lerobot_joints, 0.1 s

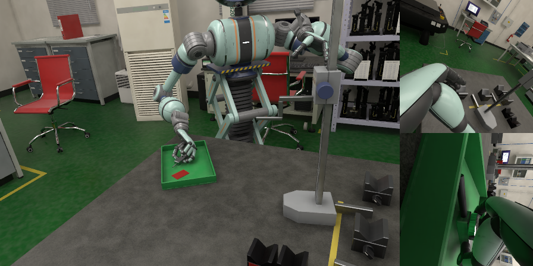R joints -38 27 14 128 3 -33 -36, 373 -430 13, 48 -65 -59, 80 60 -1, 11, tips 16 28 108, 19 62 109, 6 46 63, -10 43 56. L joints 63 34 -44 141 33 -105 134, 496 74 386, 50 -70 -51, -76 -64 14, 96, tips 15 12 123, 21 -106 124, 4 -106 125, -13 -107 122. Torso joints 320. Camera 1410 -605 617, -88 23 -42, 29 95 -9
{"right_j1.pos": -38.3, "right_j2.pos": 26.6, "right_j3.pos": 14.4, "right_j4.pos": 127.9, "right_j5.pos": 3.2, "right_j6.pos": -32.9, "right_j7.pos": -36.3, "right_grip.pos": 11, "right_thumb_x.pos": 16.0, "right_thumb_y.pos": 28.1, "right_thumb_z.pos": 108.0, "right_index_x.pos": 18.9, "right_index_y.pos": 61.8, "right_index_z.pos": 109.5, "right_middle_x.pos": 6.2, "right_middle_y.pos": 45.5, "right_middle_z.pos": 62.9, "right_ring_x.pos": -10.2, "right_ring_y.pos": 43.0, "right_ring_z.pos": 55.5, "left_j1.pos": 62.9, "left_j2.pos": 34.1, "left_j3.pos": -44.2, "left_j4.pos": 140.9, "left_j5.pos": 33.0, "left_j6.pos": -105.2, "left_j7.pos": 134.3, "left_grip.pos": 100, "left_thumb_x.pos": 15.1, "left_thumb_y.pos": 12.0, "left_thumb_z.pos": 123.1, "left_index_x.pos": 21.1, "left_index_y.pos": -105.6, "left_index_z.pos": 124.2, "left_middle_x.pos": 4.0, "left_middle_y.pos": -106.2, "left_middle_z.pos": 125.3, "left_ring_x.pos": -12.6, "left_ring_y.pos": -106.9, "left_ring_z.pos": 121.5, "t1.pos": 319.9}

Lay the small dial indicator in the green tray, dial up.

{"right_j1.pos": -38.5, "right_j2.pos": 26.4, "right_j3.pos": 14.5, "right_j4.pos": 128.0, "right_j5.pos": 3.0, "right_j6.pos": -32.9, "right_j7.pos": -36.4, "right_grip.pos": 8, "right_thumb_x.pos": 16.0, "right_thumb_y.pos": 27.1, "right_thumb_z.pos": 108.0, "right_index_x.pos": 17.9, "right_index_y.pos": 61.7, "right_index_z.pos": 109.5, "right_middle_x.pos": 6.2, "right_middle_y.pos": 45.4, "right_middle_z.pos": 62.9, "right_ring_x.pos": -10.2, "right_ring_y.pos": 42.2, "right_ring_z.pos": 56.2, "left_j1.pos": 63.0, "left_j2.pos": 34.0, "left_j3.pos": -44.2, "left_j4.pos": 140.8, "left_j5.pos": 33.0, "left_j6.pos": -105.3, "left_j7.pos": 134.3, "left_grip.pos": 100, "left_thumb_x.pos": 15.0, "left_thumb_y.pos": 12.0, "left_thumb_z.pos": 123.1, "left_index_x.pos": 21.1, "left_index_y.pos": -105.6, "left_index_z.pos": 124.2, "left_middle_x.pos": 4.0, "left_middle_y.pos": -106.2, "left_middle_z.pos": 125.3, "left_ring_x.pos": -12.6, "left_ring_y.pos": -106.9, "left_ring_z.pos": 121.5, "t1.pos": 319.8}
